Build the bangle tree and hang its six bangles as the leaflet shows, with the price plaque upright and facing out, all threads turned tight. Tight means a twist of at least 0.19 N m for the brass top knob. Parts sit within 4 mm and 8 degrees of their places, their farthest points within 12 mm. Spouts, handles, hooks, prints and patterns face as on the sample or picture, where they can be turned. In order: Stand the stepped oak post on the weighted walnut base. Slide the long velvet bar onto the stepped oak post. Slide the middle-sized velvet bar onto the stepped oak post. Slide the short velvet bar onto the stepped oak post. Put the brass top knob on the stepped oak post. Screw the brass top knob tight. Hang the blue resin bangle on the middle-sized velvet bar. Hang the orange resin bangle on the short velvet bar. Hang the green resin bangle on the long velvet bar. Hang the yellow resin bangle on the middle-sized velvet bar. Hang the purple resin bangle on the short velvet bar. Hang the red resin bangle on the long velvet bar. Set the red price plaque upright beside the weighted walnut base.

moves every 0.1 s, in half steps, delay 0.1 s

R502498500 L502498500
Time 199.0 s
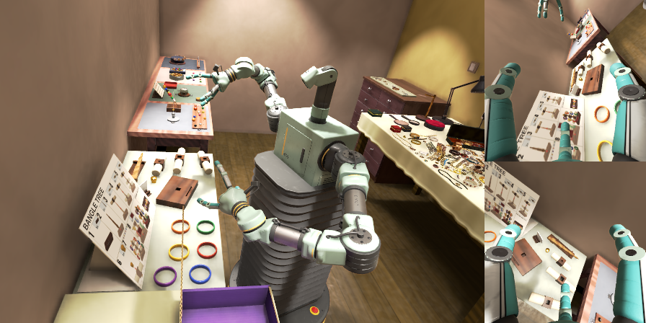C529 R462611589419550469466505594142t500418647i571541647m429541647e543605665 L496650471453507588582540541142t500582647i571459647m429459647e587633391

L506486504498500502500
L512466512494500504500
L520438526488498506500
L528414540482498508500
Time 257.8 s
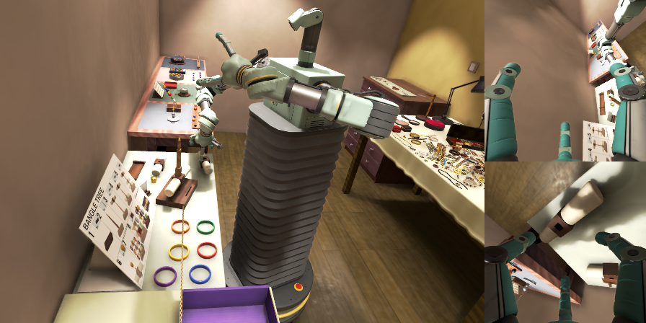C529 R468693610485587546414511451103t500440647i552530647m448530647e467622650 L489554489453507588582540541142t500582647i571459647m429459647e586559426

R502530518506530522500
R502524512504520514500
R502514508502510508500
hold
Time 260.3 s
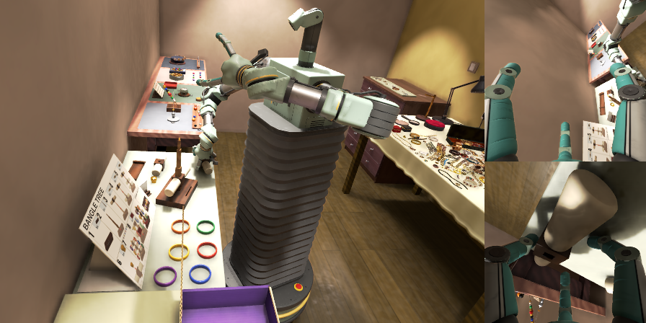C529 R467712616482584551406500467083t500445647i540523647m459524647e474633649 L489554489453507588582540541142t500582647i571459647m429459647e586559426

Ri496498500m504498500
Ri496498500m505497500
Ri496498500m505497500
Ri496498500m505497500
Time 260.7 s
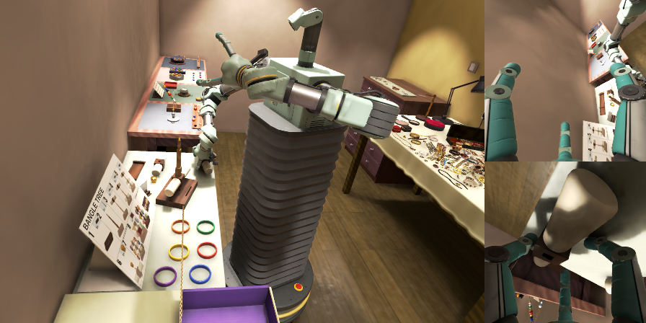C529 R467712616482584551406500467077t500444647i536520647m463521647e474633649 L489554489453507588582540541142t500582647i571459647m429459647e586559426

Ri496498500m505497500
Ri496498500m505497500
Ri496497500m505497500
Ri496497500m505497500
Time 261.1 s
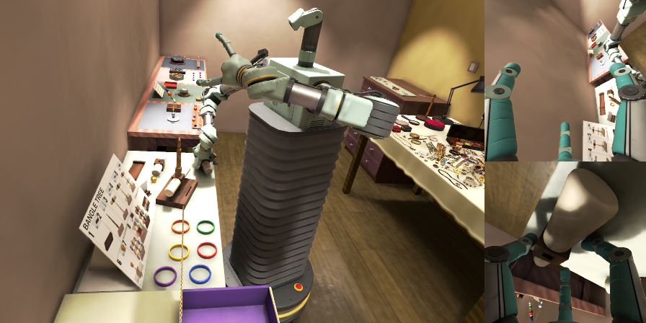C529 R467712616482584551406500467069t500444647i531518647m469518647e474633649 L489554489453507588582540541142t500582647i571459647m429459647e586559426

Ri496498500m505497500
Ri496498500m505497500
R502498500i496498500m505497500
Ri496498500m505497500
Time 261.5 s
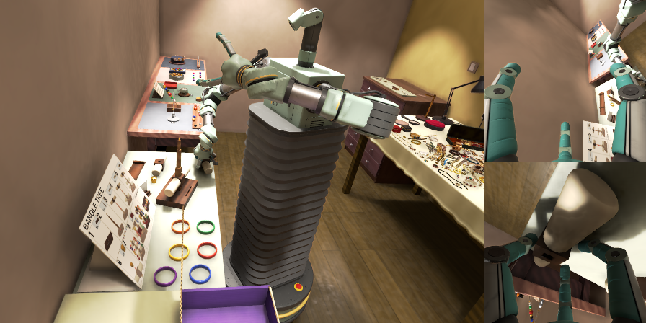C529 R467712616482584551406500467061t500444647i527515647m474515647e474633649 L489554489453507588582540541142t500582647i571459647m429459647e586559426

Ri496498500m505497500
Ri496498500m505497500
Ri496498500m505497500
Ri496497500m505497500
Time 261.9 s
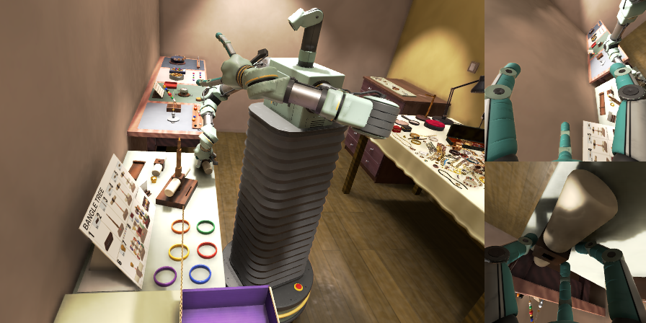C529 R467712616482584551406500467054t500444647i522513647m480511647e474633649 L489554489453507588582540541142t500582647i571459647m429459647e586559426

Ri496497500m505497500
Ri496497500m505497500
Ri495498500m505497500
Ri495498500m505497499
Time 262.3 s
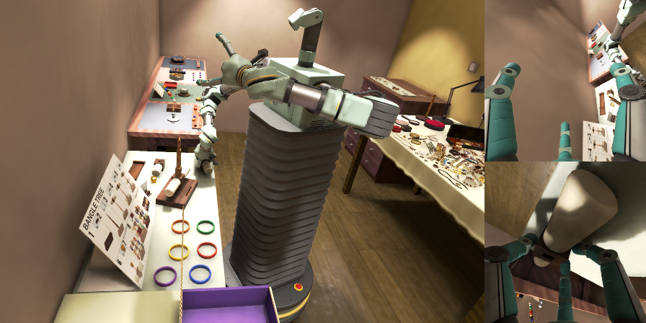C529 R467712616482584551406500467046t500444647i518510647m485508647e474633649 L489554489453507588582540541142t500582647i571459647m429459647e586559426

Ri495498500m506497499
Ri495497500m505497500
Ri495497500m502499500
Ri495497500m499500500
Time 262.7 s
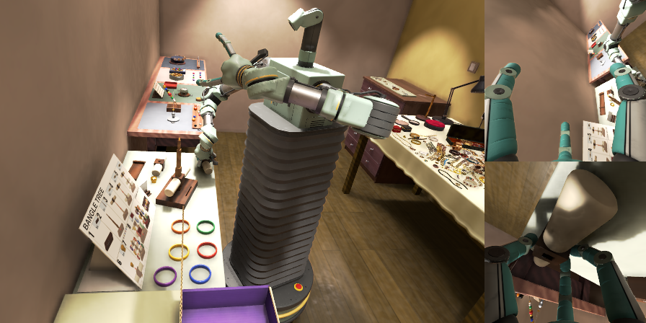C529 R467712616482584551406500467038t500444647i513508647m491506647e474633649 L489554489453507588582540541142t500582647i571459647m429459647e586559426

Ri495497500
Ri495497500
Ri495497500
Rt500508500i493495495m508495496
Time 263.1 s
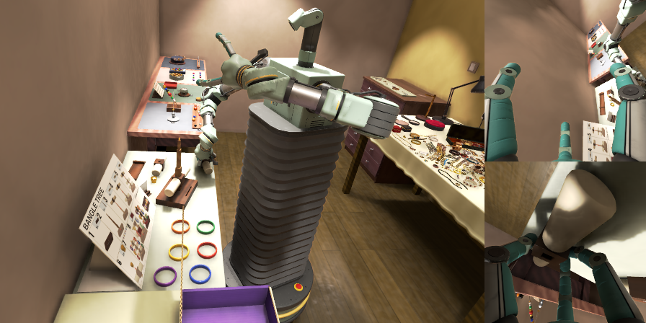C529 R467712616482584551406500467035t500444647i507505648m490506647e474633649 L489554489453507588582540541142t500582647i571459647m429459647e586559426

Rt500518498i484490487m518489488
Rt500526496i476486479m526485480
R502494502t500525496i476486480
R502478502t500525496m524486481
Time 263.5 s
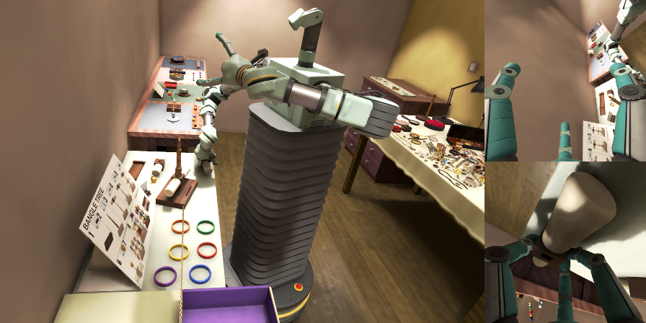C529 R467712616482584551406500467028t500447646i505503645m494503645e474633649 L489554489453507588582540541142t500582647i571459647m429459647e586559426

R500458500500498498500
R494440498496488496500
R484428496492476490500
R468416494488458484500
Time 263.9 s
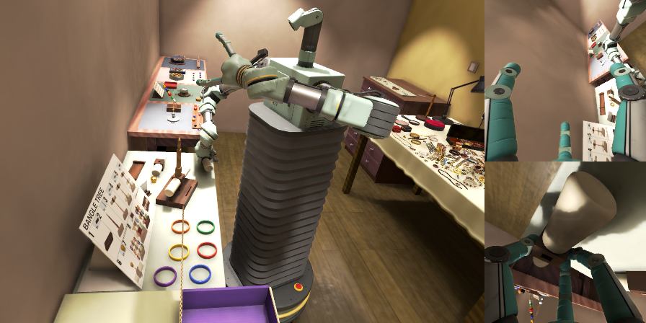C529 R466707616482585550406501465027t500447646i505503645m494503645e473630651 L489554489453507588582540541142t500582647i571459647m429459647e586559426

R450404488486446480500
R438396481486438480500
R432394475486436480500
R430394471486436480500
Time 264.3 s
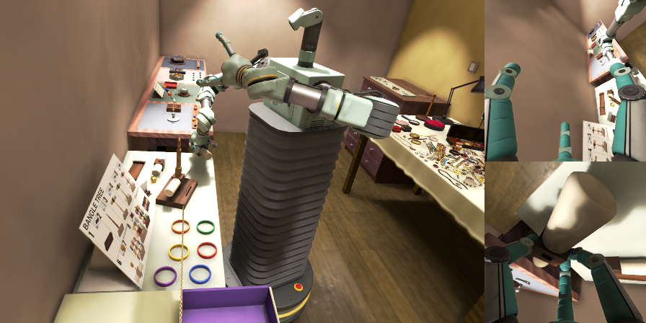C529 R459692613478590538420506440027t500447646i505503645m494503645e471619658 L489554489453507588582540541142t500582647i571459647m429459647e586559426

R432396469486434482500
R434398467486434482500
R438402465486432484500
R442404462486432486500
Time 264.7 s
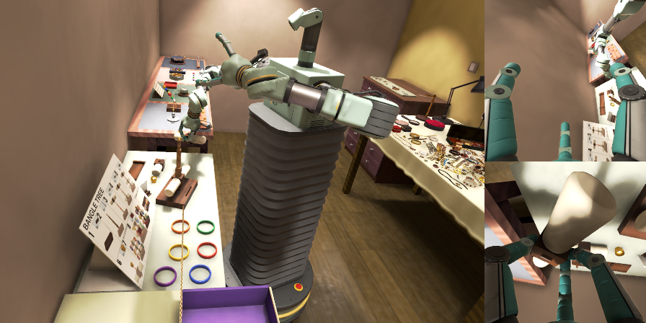C529 R445673607478596519454507411027t500447646i505503645m494503645e470606665 L489554489453507588582540541142t500582647i571459647m429459647e586559426

R446406460486432488500
R452408456486432488500
R456412454486432490500
R464416452486432492500
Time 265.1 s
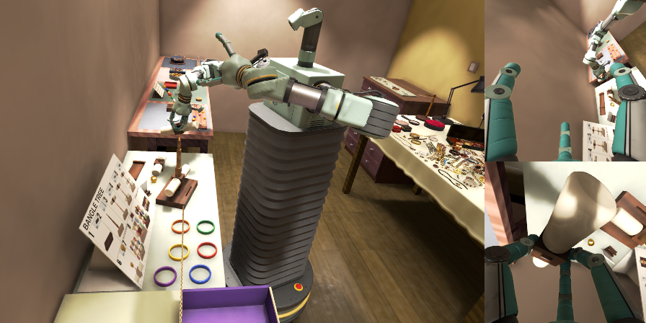C529 R437659600481598504488502401027t500447646i505503645m494503645e469601665 L489554489453507588582540541142t500582647i571459647m429459647e586559426

R472420448484432494500
R482424446484432496500e478498470
R490426444484432498500
R503432440484432502500
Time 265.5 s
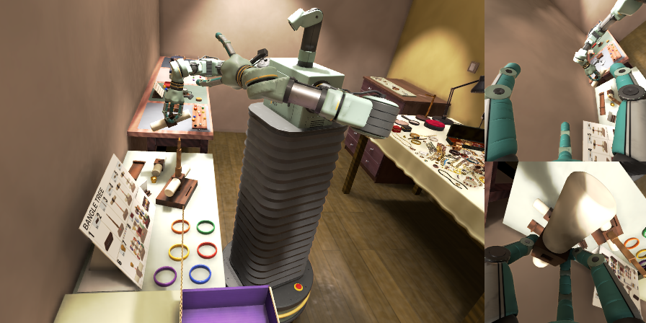C529 R431645591487599489528492404027t500447646i505503645m494503645e466598662 L489554489453507588582540541142t500582647i571459647m429459647e586559426

R513438436482432504500
R527446432480432506500
R541452428480434508500
R559460422478436514500
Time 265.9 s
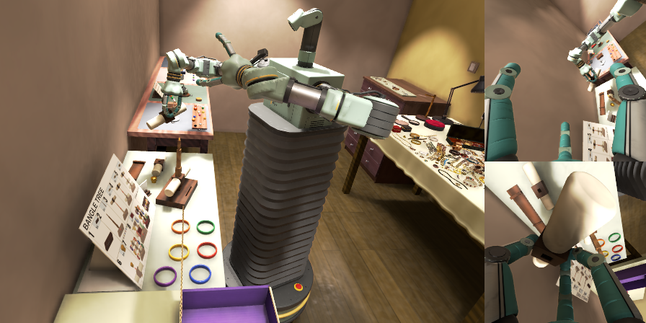C529 R432635579494596474564484424027t500447646i505503645m494503645e462599657 L489554489453507588582540541142t500582647i571459647m429459647e586559426

R575470419478438518500
R597484415478440522500
R611496415478442526500e494554460
R617508421480450530500
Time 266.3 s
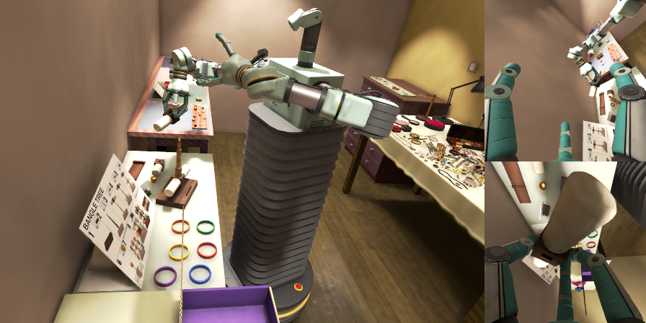C529 R444630565497592460588484456027t500447646i505503645m494503645e460602652 L489554489453507588582540541142t500582647i571459647m429459647e587559426

R609514431482460530500
R580516451486470528500
R550512466490480522500
R524506484494488514500
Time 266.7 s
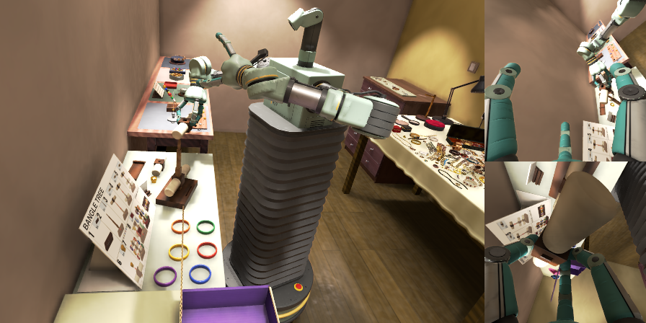C529 R462632552493586450598497482027t500447646i505503645m494503645e460611644 L489554489453507588582540541142t500582647i571459647m429459647e587559426

hold
hold
hold
R482500500
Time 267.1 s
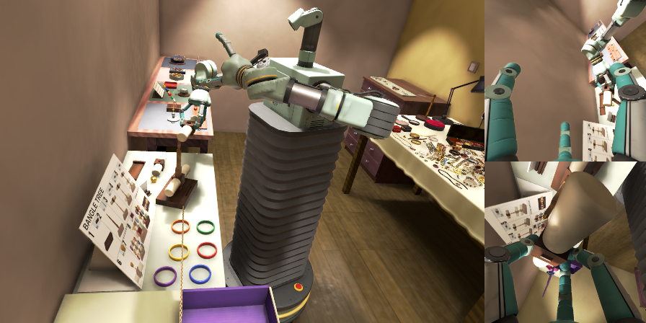C529 R465633550491584447599503487027t500447646i505503645m494503645e460614643 L489554489453507588582540541142t500582647i571459647m429459647e586559426

R466504498500502502500
R458508496500506502500
R462510498502506502500
R472510498
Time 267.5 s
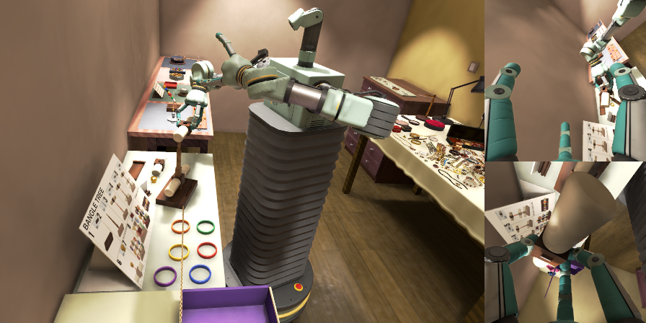C529 R460634549490584447599503486027t500447646i505503645m494503645e461615643 L489554489453507588582540541142t500582647i571459647m429459647e586559426

R482512500500502502500
R490514500
R496516502e510526496
R500522502
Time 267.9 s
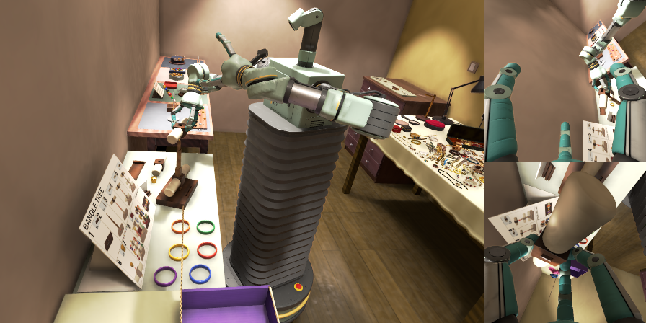C529 R456636549489585448599504484027t500447646i505503645m494503645e461617643 L489554489453507588582540541142t500582647i571459647m429459647e586559426

R502534502
R502548502
R500560502
R502556502
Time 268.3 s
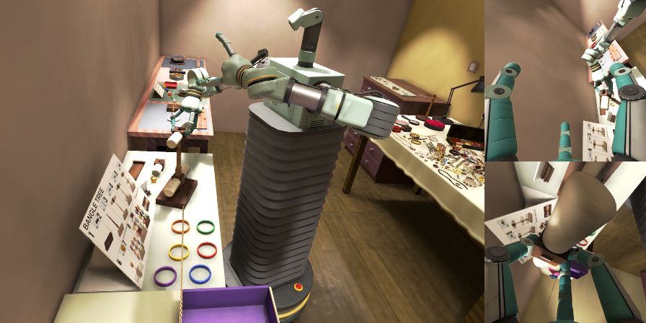C529 R455642549489584448599504484027t500447646i505503645m494503645e464622643 L489554489453507588582540541142t500582647i571459647m429459647e587559426

R502546502
R502530502
R502522502
R502516502
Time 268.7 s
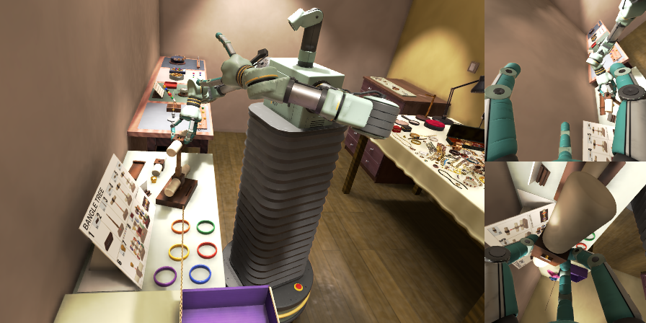C529 R455651549489584448599504484027t500447646i505503645m494503645e468628644 L489554489453507588582540541142t500582647i571459647m429459647e586559426

R502514502
R502508502
hold
hold
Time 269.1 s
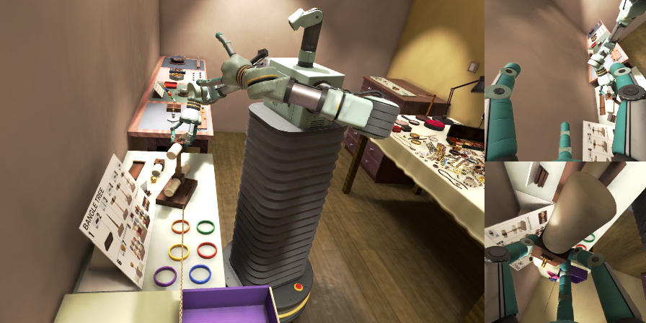C529 R455654549488584448599504484027t500447646i505503645m494503645e469630645 L489554489453507588582540541142t500582647i571459647m429459647e586559426

hold
R502514500500502500500
R502532500
R502550500500504500500e526540496
R500558502e532544498
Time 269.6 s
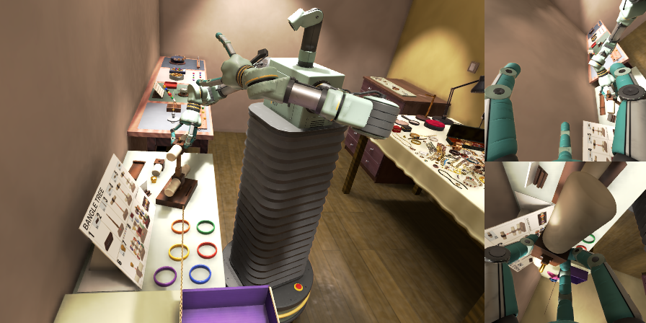C529 R455657548488584448599504484027t500447646i505503645m494503645e470631645 L489554489453507588582540541142t500582647i571459647m429459647e586559426

R502564502500504502500e536546498
R500564502500504502500e534540498
R502556502e530534498
R500544502500502500500e524526496
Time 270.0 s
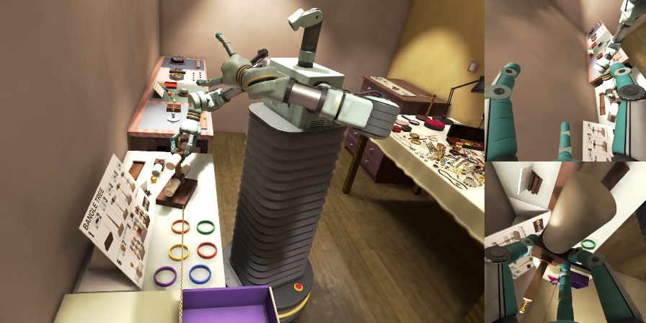C529 R455668548487584448598504482027t500447646i505503645m494503645e476639645 L489554489453507588582540541142t500582647i571459647m429459647e586559426

R502530502500502500500
R502520502
R502510502
R502504502
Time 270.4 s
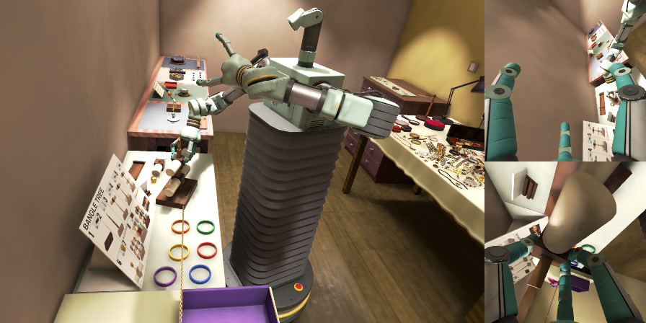C529 R455675549486585448598504481027t500447646i505503645m494503645e480643645 L489554489453507588582540541142t500582647i571459647m429459647e586559426

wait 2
Rt500519498i481489486m518489487
Rt500506500i493496496m507496496
R502496502t500499500i501500500m499500500
Rt500498500i502501500m498501500
Rt500497500i503501500m497501500
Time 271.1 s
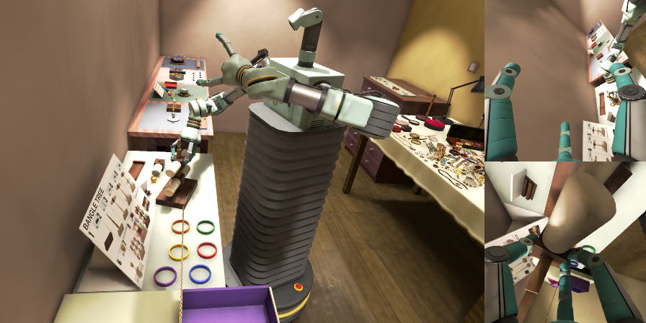C529 R455675549486585448598504480031t500445646i506504646m493504645e480643645 L489554489453507588582540541142t500582647i571459647m429459647e586559426

Rt500497500i503502500m497502500
Rt500489500i518510500m482510501
Rt500482500i533518500m468519501
Rt500480500i541523500m460523501
Rt500487500i532518500
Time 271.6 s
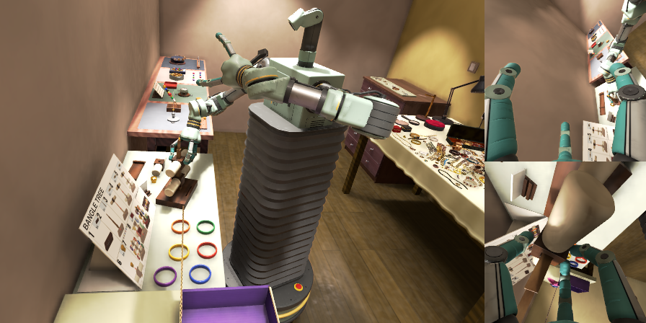C529 R455675549486585448598504480060t500434647i520512646m479512647e480643645 L489554489453507588582540541142t500582647i571459647m429459647e586559426

Rt500496500
Rt500503500m493504499
Rt500505500
Rt500507500
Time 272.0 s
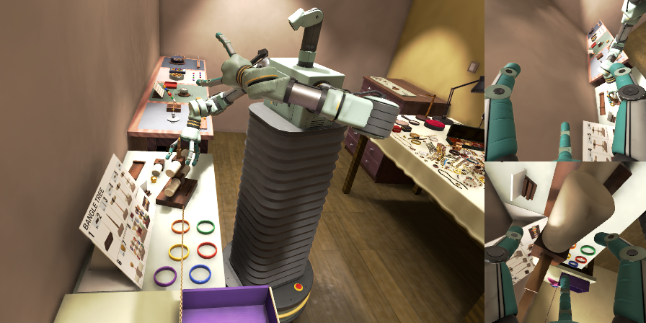C529 R455675549486585448598504480113t500424647i551530646m449529647e480643645 L489554489453507588582540541142t500582647i571459647m429459647e586559426

R502496502t500507500
Rt500507500
R502492504t500506500
R504484510t500506500
